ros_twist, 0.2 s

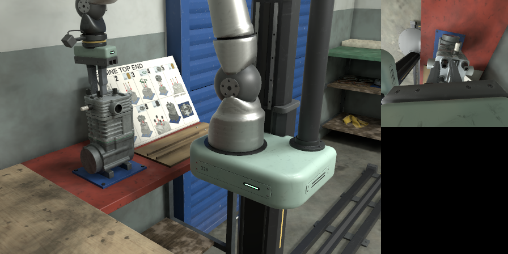R 207 -349 1011, 0 1 -100, 26 -97 0, 20. Base. Camera 806 509 1273, -71 -62 -35, -65 76 -1

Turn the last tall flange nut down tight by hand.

twist: {linear: {x: -0.001, y: 0.001, z: -0.004}, angular: {x: -0.04, y: -0.01, z: 2.04}}
gripper: {position: 0.020}
cmd_vel: {linear: {x: 0.000, y: 0.000}, angular: {z: 0.00}}
